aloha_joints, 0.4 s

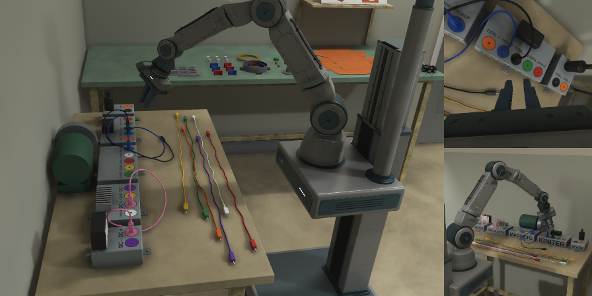R joints 22 30 -7 94 10 31 -69, 623 -283 953, 39 -17 -90, 48 -80 36, 19. Torso joints 460. Base. Camera 715 1209 1580, -22 -85 -48, -97 22 5
[0.392, 0.529, -0.115, 1.639, 0.167, 0.540, -1.196, 0.17, 0.460, 0.000, 0.000, 0.000]

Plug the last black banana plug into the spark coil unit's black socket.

[0.245, 0.452, -0.214, 1.730, -0.075, 0.571, -1.215, 0.17, 0.460, 0.000, 0.000, 0.000]
